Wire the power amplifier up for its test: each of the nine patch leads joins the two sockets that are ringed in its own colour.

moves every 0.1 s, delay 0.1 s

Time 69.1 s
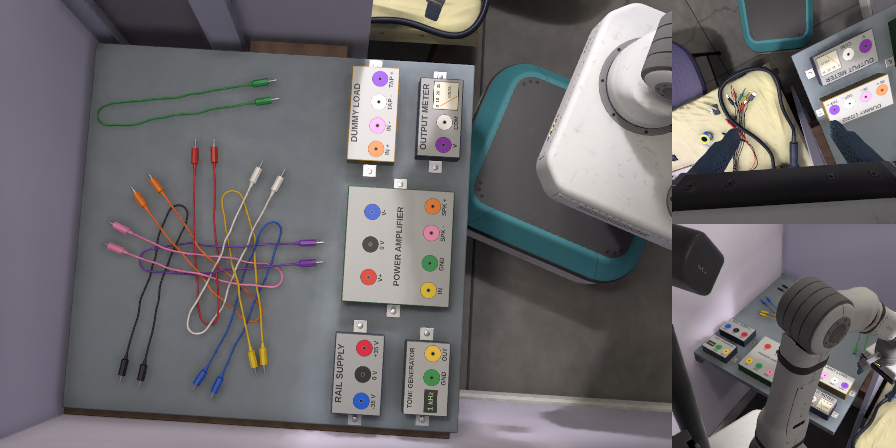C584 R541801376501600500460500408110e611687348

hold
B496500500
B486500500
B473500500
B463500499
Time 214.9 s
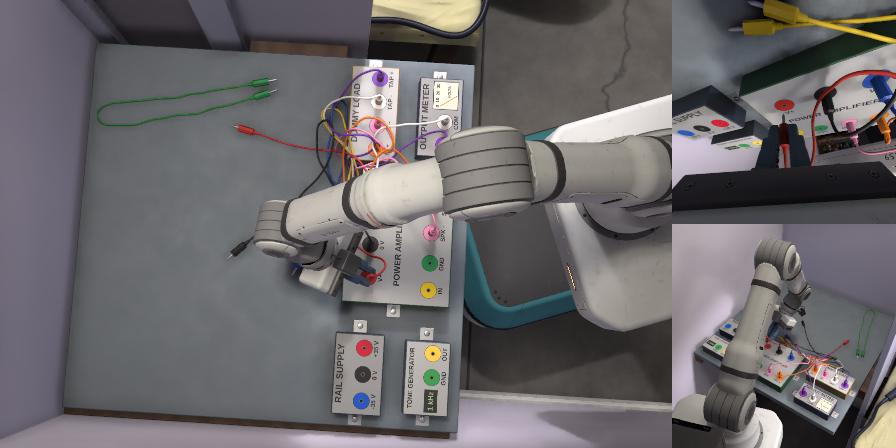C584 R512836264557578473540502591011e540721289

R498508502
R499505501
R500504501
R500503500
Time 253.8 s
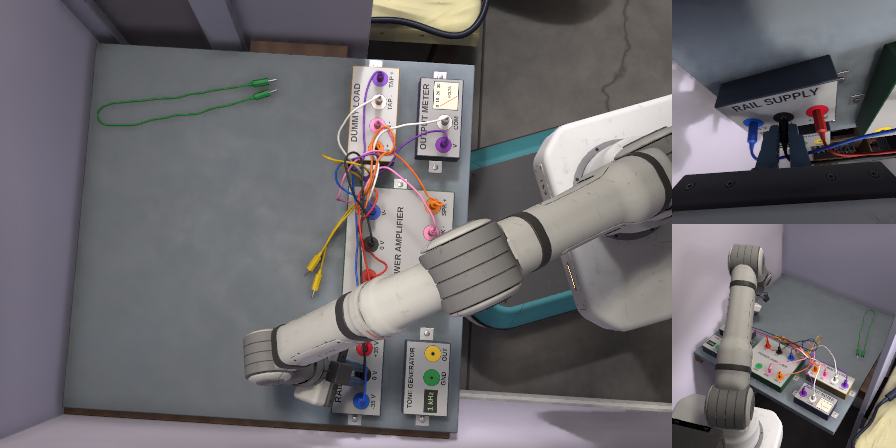C584 R510841224560578482527501596011e537733264

R500513501
R500513500
R500509500
R500504500
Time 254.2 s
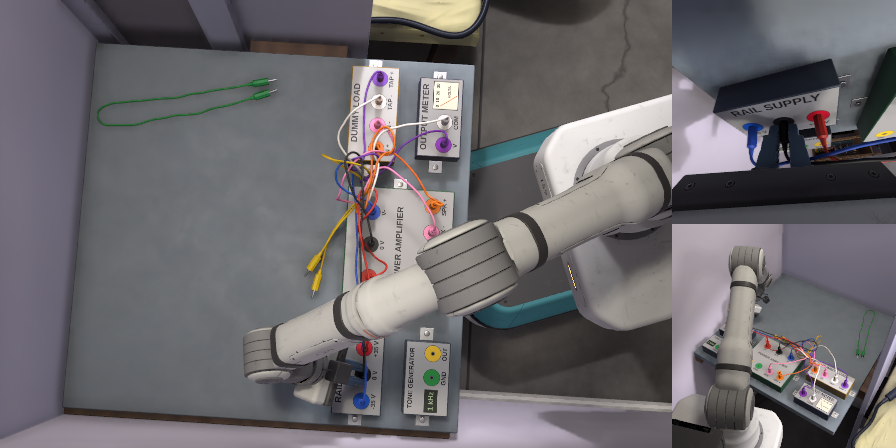C584 R510843224561578482528501596011e536735263

R500499500
R500498501
hold
R500498501
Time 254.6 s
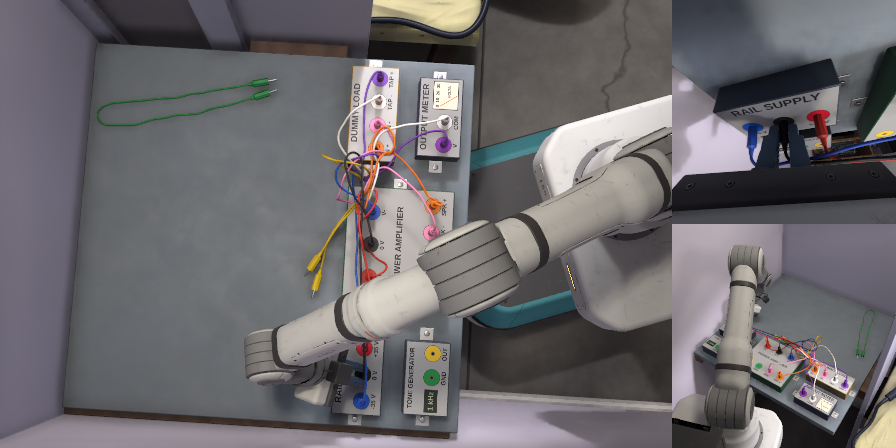C584 R510843224560578483528500596011e537734263

hold
R500500500500500500500
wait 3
R500500500500500500510
hold
hold
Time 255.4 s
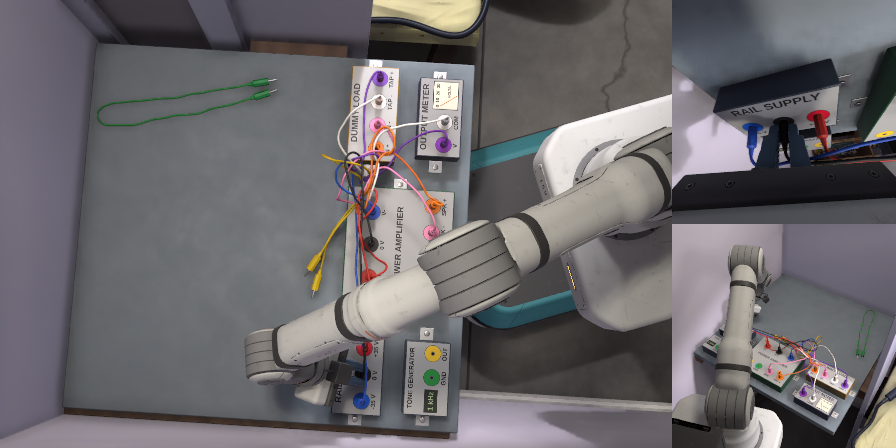C584 R510843224560578482528501596011e537734263

hold
R500499500
R498495501
R494489503
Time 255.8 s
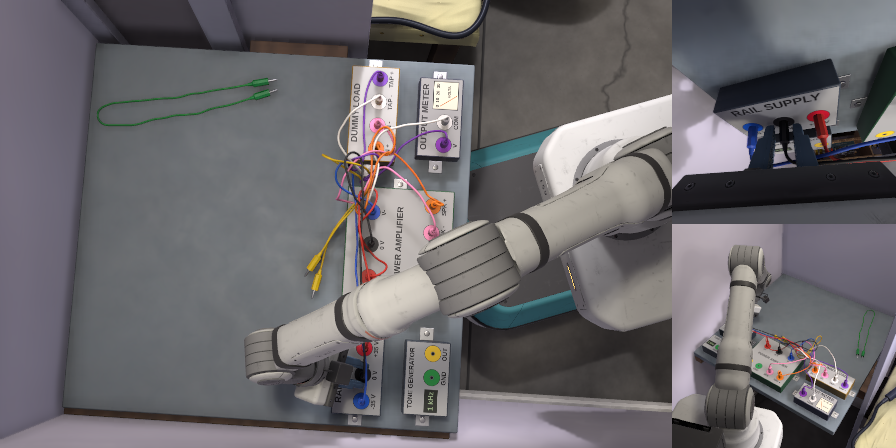C584 R510843224560578482528501596021e537734263

R489483504
R486478505
R486473507499502502500
R487468511498504504500
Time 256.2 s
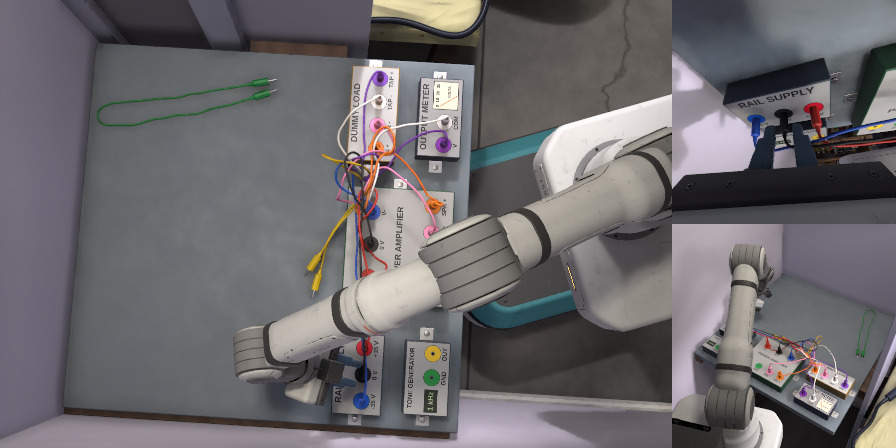C584 R506836225560578482528501596021e537732265

R486467520494511507500
R483470528491519510500
R483476533489524511500
R484482532490525512500
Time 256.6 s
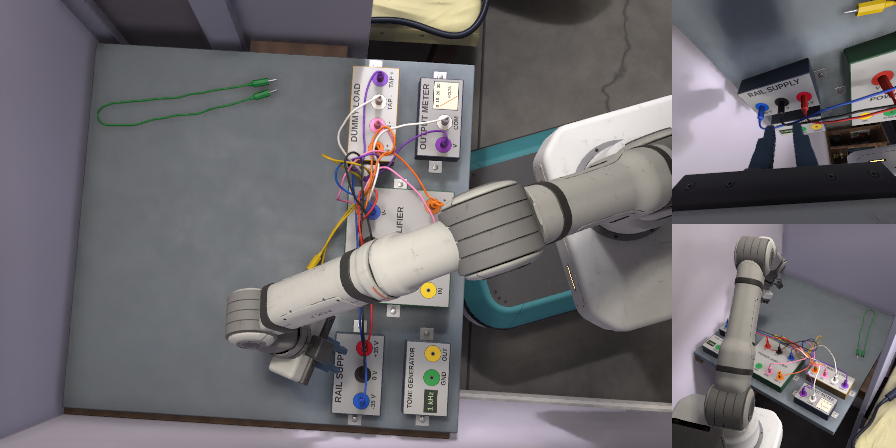C584 R499823233547582467542512590021e543720276

R485487531492526512500
R486490532494527513500
R486492533497527513500
R486494533499527513500
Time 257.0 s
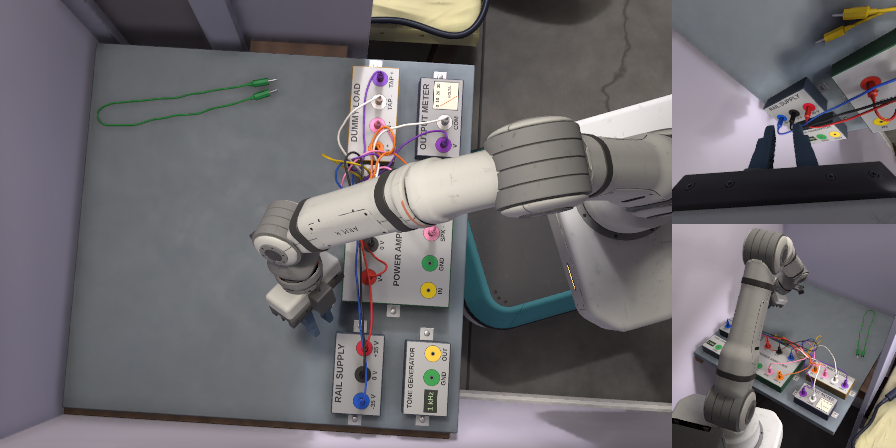C584 R493817247515582444569532565021e553708290

R486496533502527513500
R486496535504527513500
R486497536506527512500
R486498537509527511500
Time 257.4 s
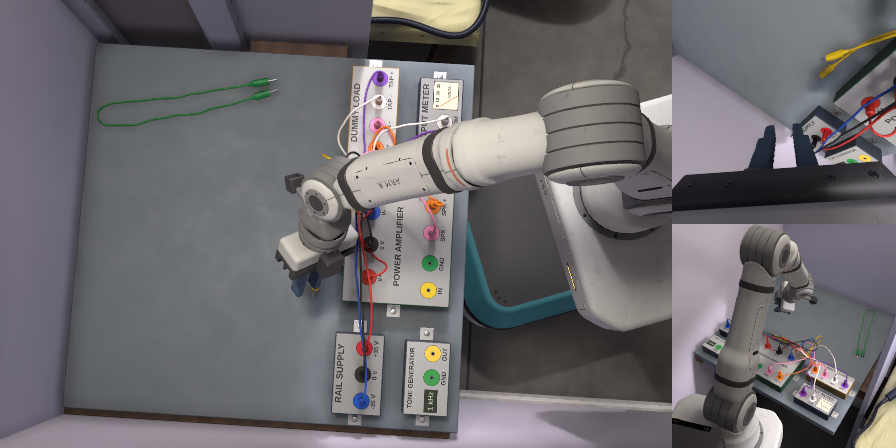C584 R486815261476582447581546535021e564700296

R486500537512527509500
R486500537513526507500
R489501529511520505500
R493501519508513503500
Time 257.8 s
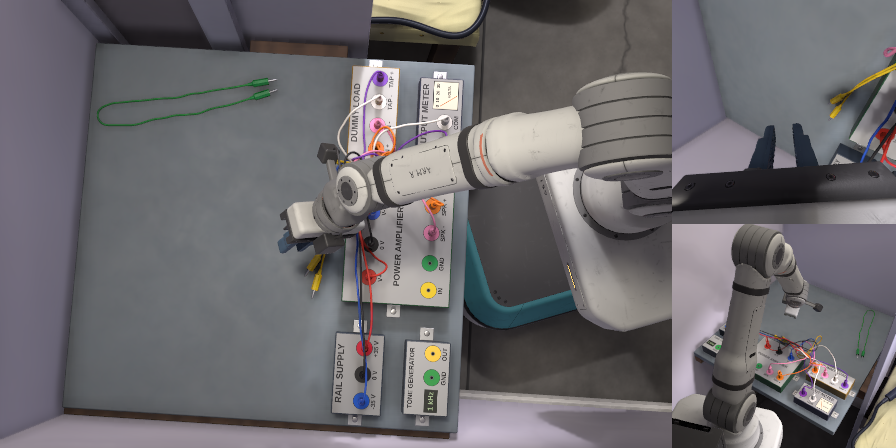C584 R480815277449582475583554510021e571696296

R496501512505509501500
R495500510504507501500
R495501511505507501500
R496501511505508500500
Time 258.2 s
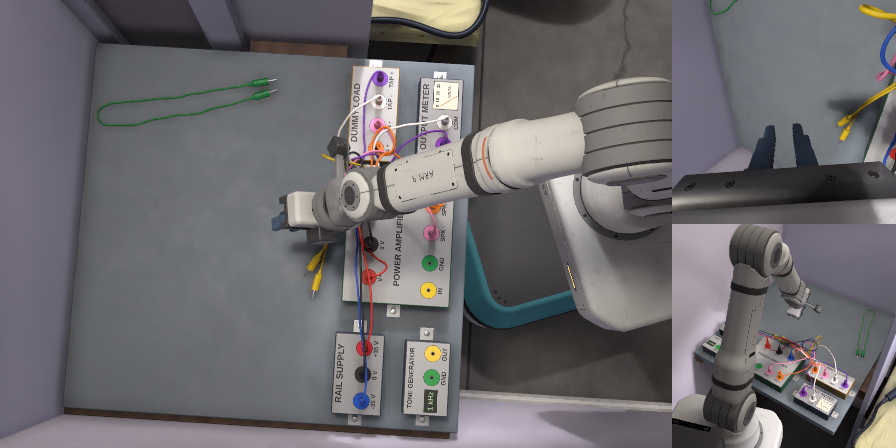C584 R478815284444582491583556502021e571696295

R495501514506510500500
R491502524509516499500
R488504533512523497500
R488506537513526494500
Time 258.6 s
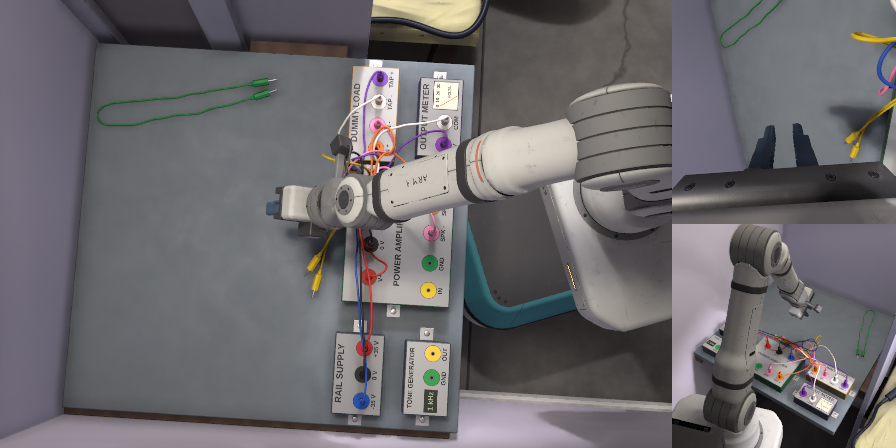C584 R475816291444582509582557493021e569697294

R489506537512527493500
R489507536510528491500
R489508535508528490500
R489509534504528489500
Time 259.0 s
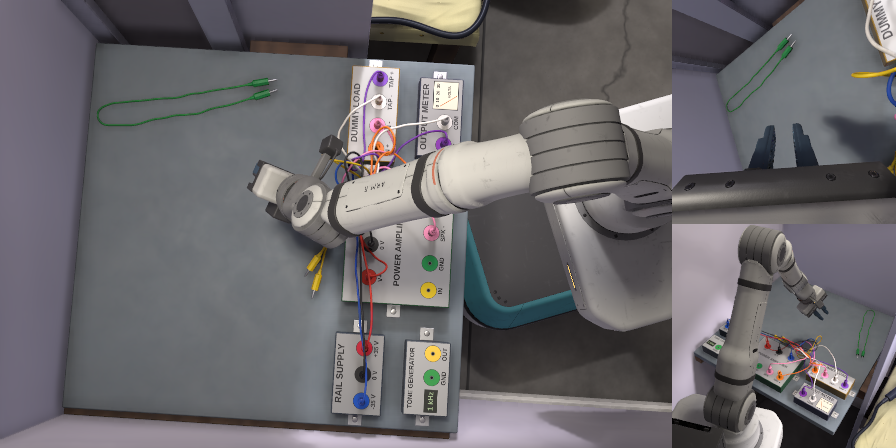C584 R470818307463583542581551470021e557704292

R490510533501528489500
R490511532498528488500
R490512531496527488500
R490514531492526488500
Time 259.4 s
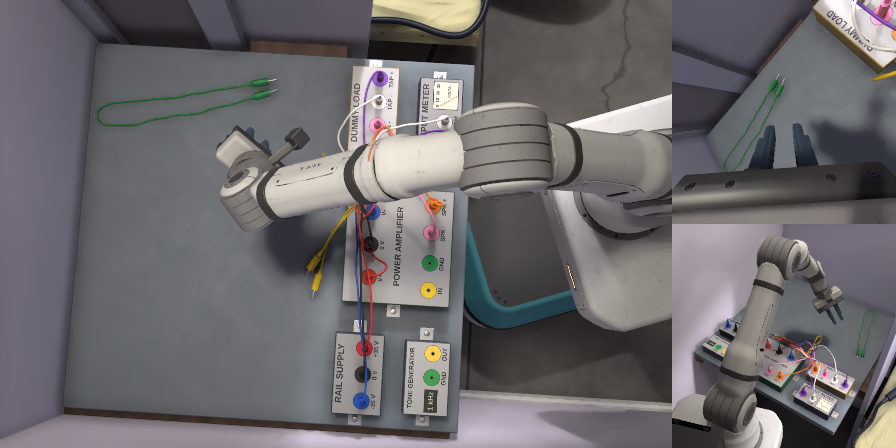C584 R466823321498585552570539440021e542718295

R490516532489525489500
R490519532487524490500
R490522530486522491500
R491524526487517494500
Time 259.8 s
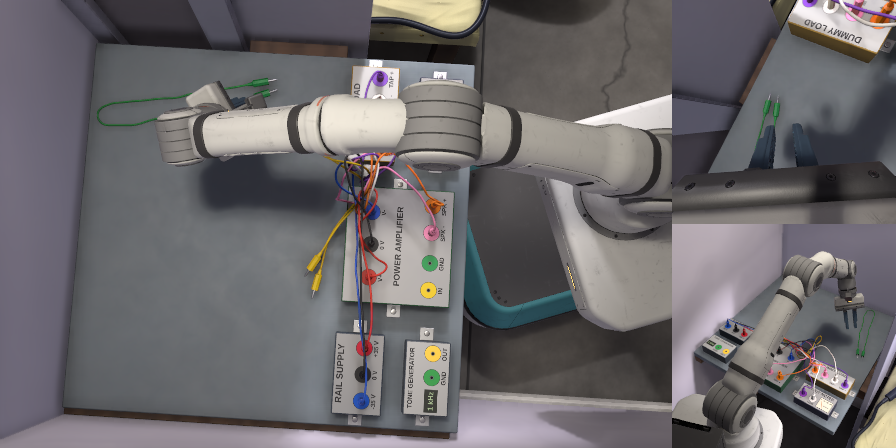C584 R461830334530589534546517413021e527737307

R493525521490511496500
R496523513495506498500
R497519507498502499500
R499510502
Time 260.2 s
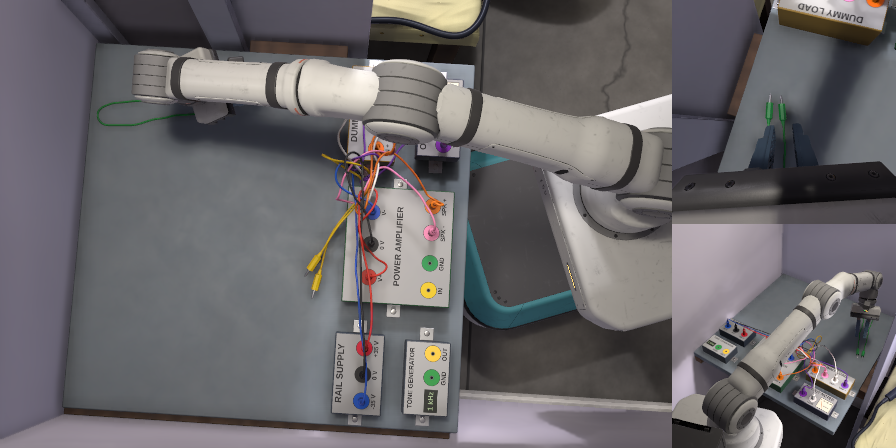C584 R458840343541590514530501405021e520757318

hold
R500499500
hold
R502500501500500499497
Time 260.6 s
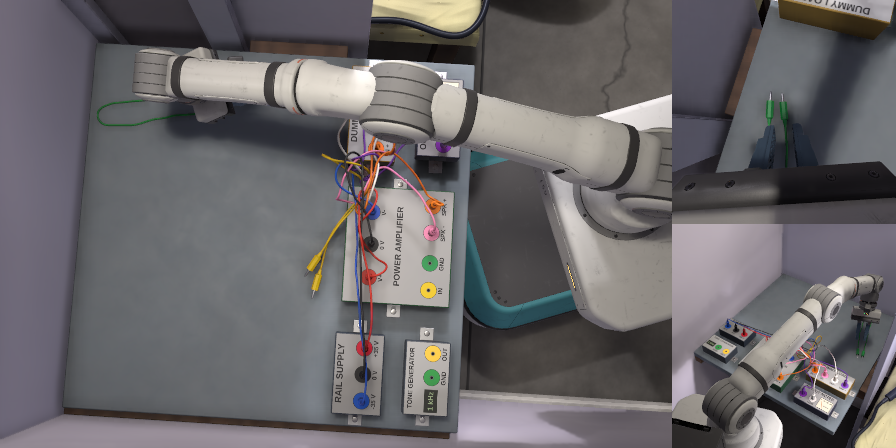C584 R458843344542590513530500404021e520760319

R509502502502500495500
R516506504503500491500
R517510503504500488500
R514512503504499486500
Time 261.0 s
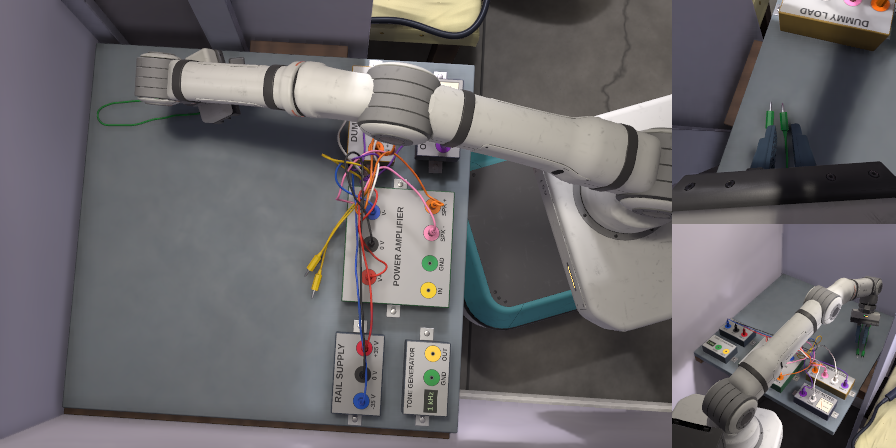C584 R462845345549586516530500404018e519762319

R509514502504499486500
R505515501504499489500
R503514501502500493500
R501512500
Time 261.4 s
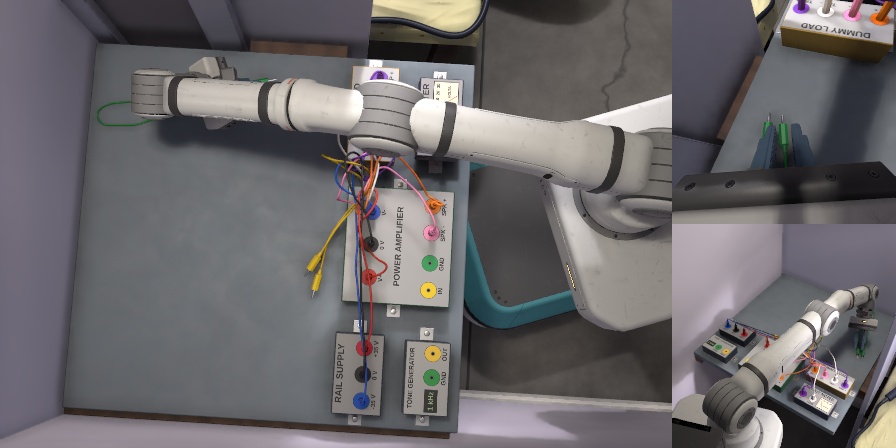C584 R466851345563575521531500405018e516778318

R500509501
R500505500500500500482
R500502501
hold
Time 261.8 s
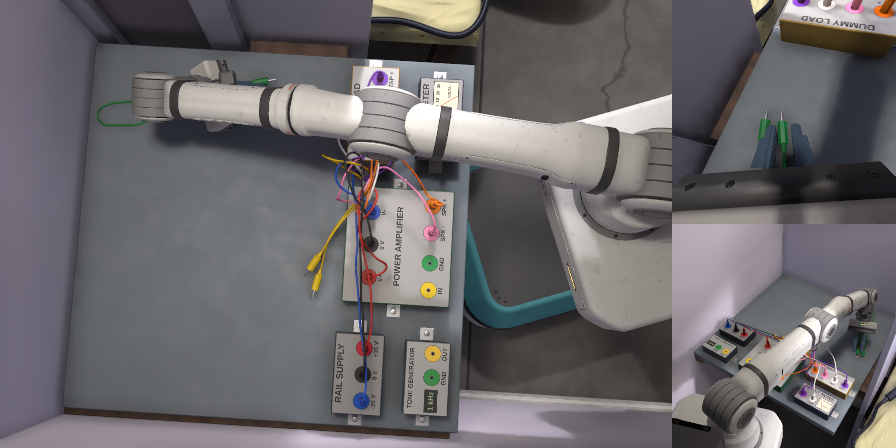C584 R466854345565574520530500405014e516786318

hold
hold
hold
R501489500
R503477498
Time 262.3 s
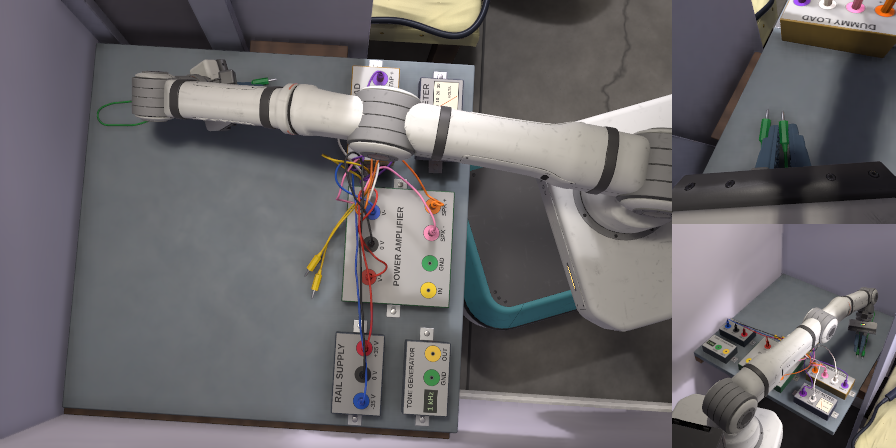C584 R466854346565573520530500405011e516787318

R506465494501500499500
R511458489503500498500
R517455482507502497500
R524456476510504498500
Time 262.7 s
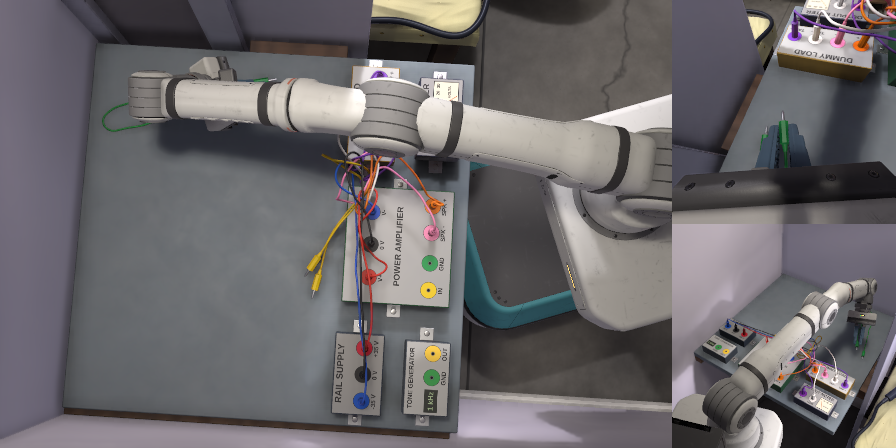C584 R469838343566572523530503405011e517770316

R528460472513505500500
R530464470516505501500
R532469468518505503500
R533473466520506506500
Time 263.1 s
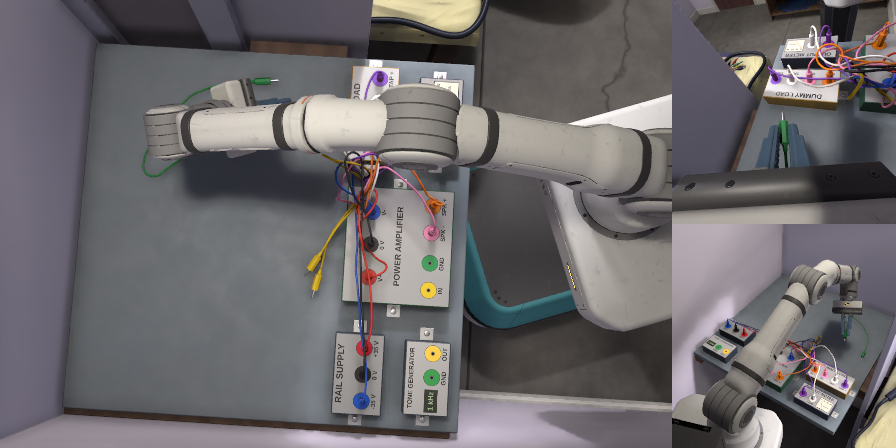C584 R481822331567566533524523406011e524745307

R535475465521506509500
R535478465522506512500
R535482465522505515500
R535484464522505518500
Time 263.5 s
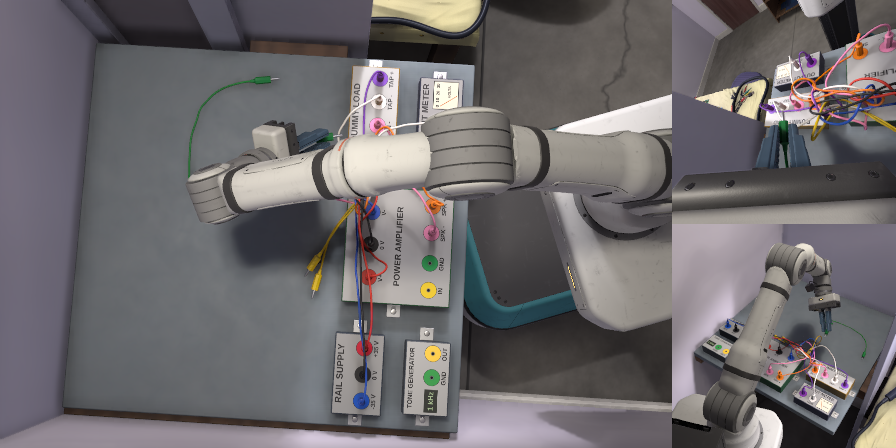C584 R496812316560563548510554416011e536725295

R534486465520505520500
R533489467518505522500
R531491469516504524500
R530493469514504526500
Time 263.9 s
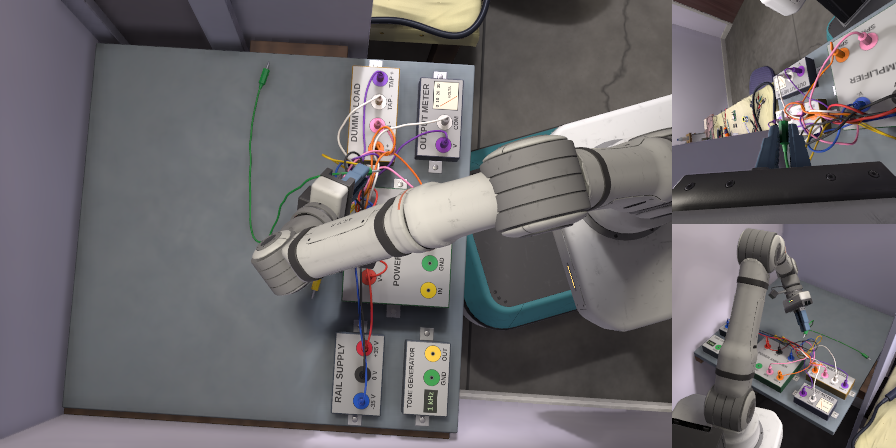C584 R511807302544563564485575436011e551710284

R528495471512505527500
R527497473509505528500
R526498474506505529500
R525499474504505529500
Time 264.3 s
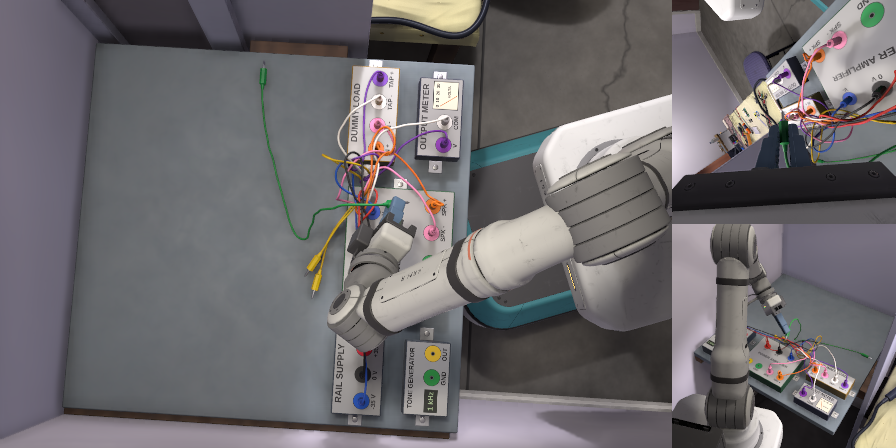C584 R523805290521566572451571450011e567701277

R523502476501506529500
R521504477499506529500
R520506478496507529500
R519509479494509528500
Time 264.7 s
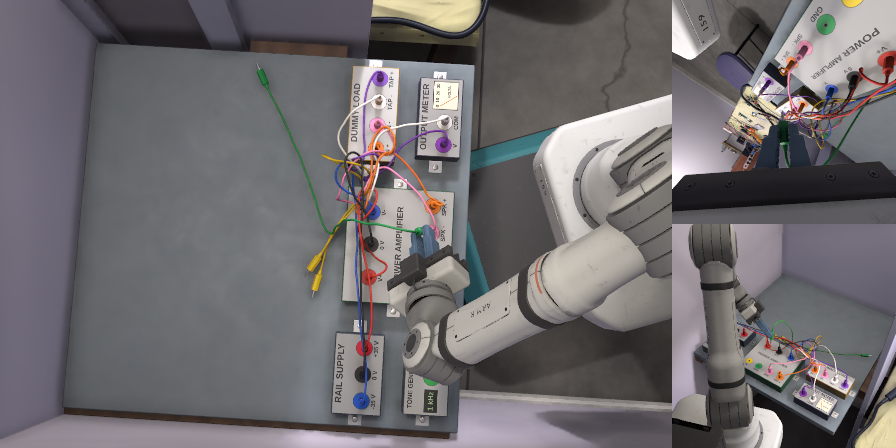C584 R533806279497569572422544455011e581695274

R518513481492510527500
R516519481491511526500
R514530483493513522500
R512541487496513516500
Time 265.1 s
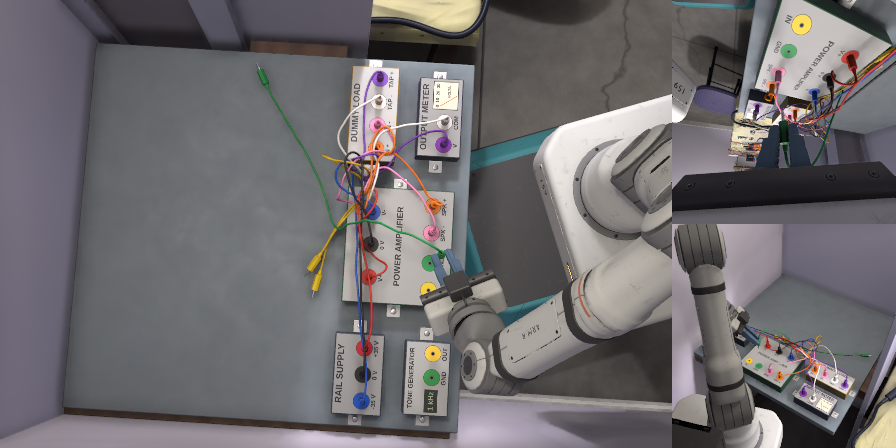C584 R540813271479572566406504466011e588694272

R507544492500509508500
R503539497504504500500
R501530500505501496500
R500523500504500496500
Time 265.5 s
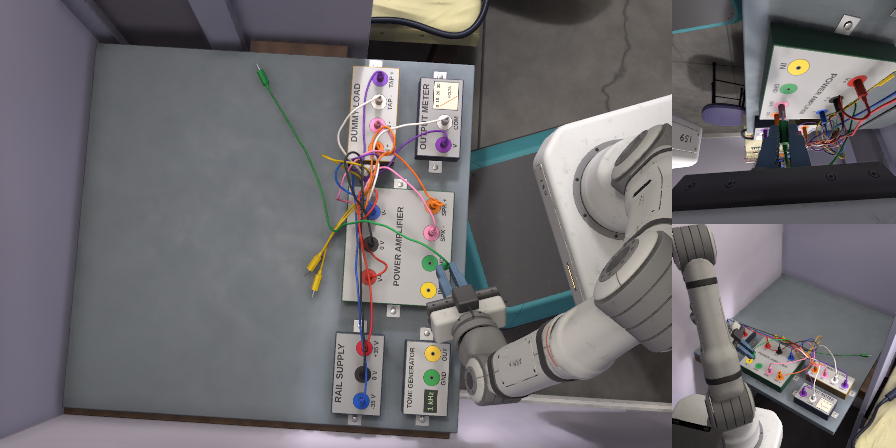C584 R543830268481569570403497476011e579703257

R497516502
R494511504
R490504506500500500500
R489498506
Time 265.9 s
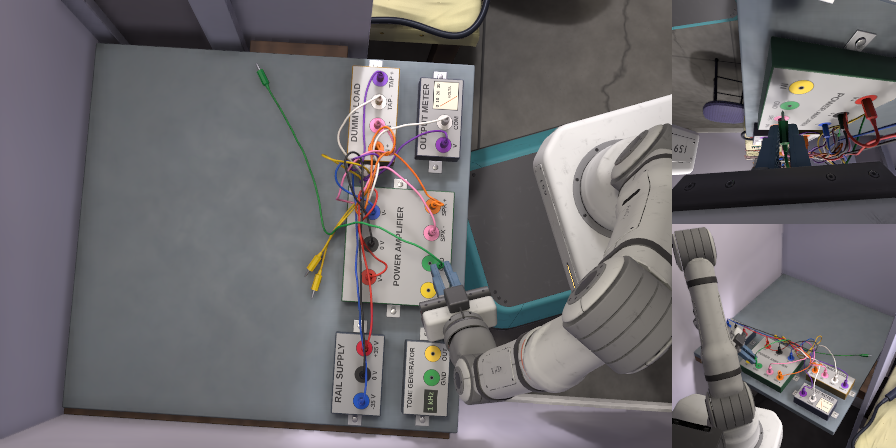C584 R541837270482567572403500476011e573709251

R493496504
hold
hold
hold
R501504500500500501500
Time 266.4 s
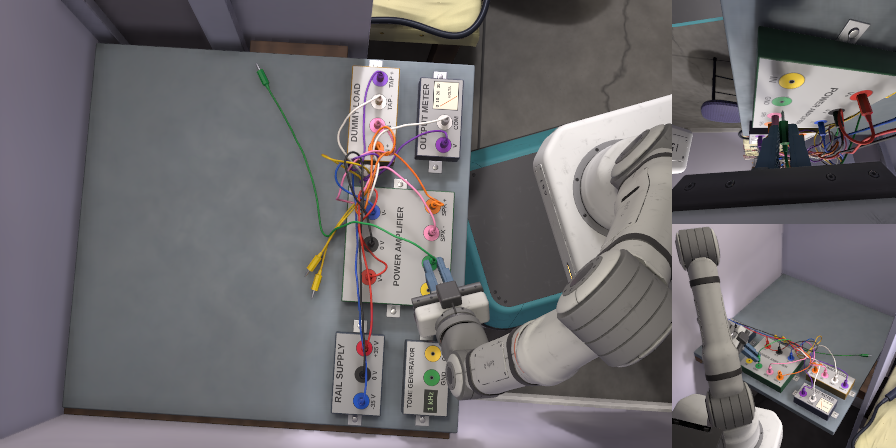C584 R539836271482567572403500476011e571709253

R501508499
R500508499
R500506500
R500505500
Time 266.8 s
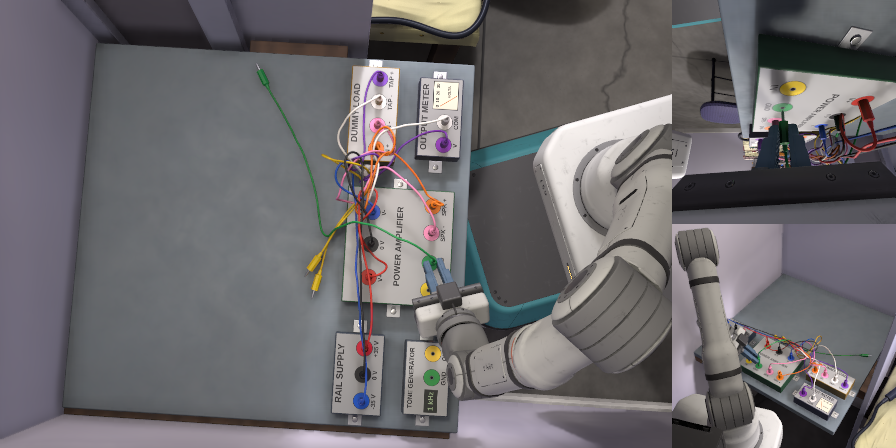C584 R539838271482567572403499476011e570711251

R500504500
R500502500501500500500
hold
hold
